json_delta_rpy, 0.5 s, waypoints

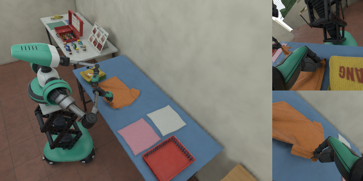R 452 -163 110, 5 0 -100, 100 1 5, 0, tips 14 40 125, 22 48 125, 7 52 126, -13 47 121, -27 49 109. L 441 176 26, -3 -2 -100, 67 74 -3, 0, tips 16 -39 126, 22 -54 127, 4 -54 126, -12 -49 122, -28 -50 109. Base. Camera -50 -1226 1395, 44 56 -70, 83 -56 7

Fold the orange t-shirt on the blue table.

{"right": {"position": {"x": 0.2, "y": -0.8, "z": 0.1}, "rotation": {"roll": 0.1, "pitch": 0.3, "yaw": 0.2}, "thumb": {"thumb_x": 6.7, "thumb_y": 41.6, "thumb_z": -24.3}, "index": {"index_x": -4.5, "index_y": -21.2, "index_z": -11.6}, "middle": {"middle_x": -2.2, "middle_y": -12.5, "middle_z": -6.3}, "ring": {"ring_x": 0.0, "ring_y": -0.2, "ring_z": -0.1}, "little": {"little_x": 0.4, "little_y": 0.4, "little_z": -0.2}}, "left": {"position": {"x": 0.0, "y": 0.1, "z": 0.0}, "rotation": {"roll": 0.0, "pitch": 0.0, "yaw": 0.6}, "grip": 0.40, "thumb": {"thumb_x": -0.4, "thumb_y": 18.8, "thumb_z": -1.5}, "index": {"index_x": -1.3, "index_y": -19.4, "index_z": -0.8}, "middle": {"middle_x": -0.6, "middle_y": -18.9, "middle_z": -0.7}, "ring": {"ring_x": 0.3, "ring_y": -23.3, "ring_z": -0.7}, "little": {"little_x": -0.1, "little_y": -24.0, "little_z": 0.0}}, "base": {"forward": 0.0, "left": -0.3, "turn_left": 0.0}}
